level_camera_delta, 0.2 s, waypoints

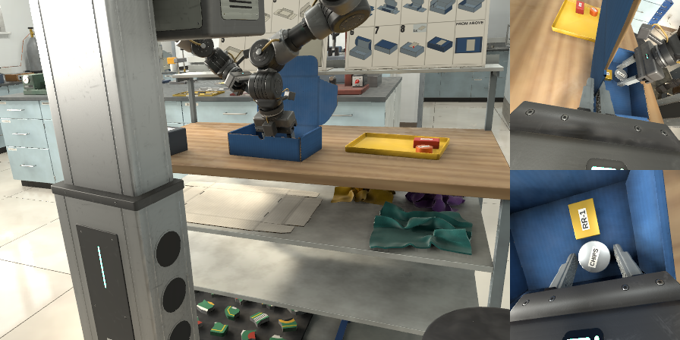R 63 310 1208, 20 92 34, 86 0 -50, 63. L 13 182 1375, 68 56 -47, -54 -4 -84, 6. Base. Camera 331, -2 29 96, 100 5 0

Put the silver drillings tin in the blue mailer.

R500500500500500500498 L500501500500500500494 B500500500
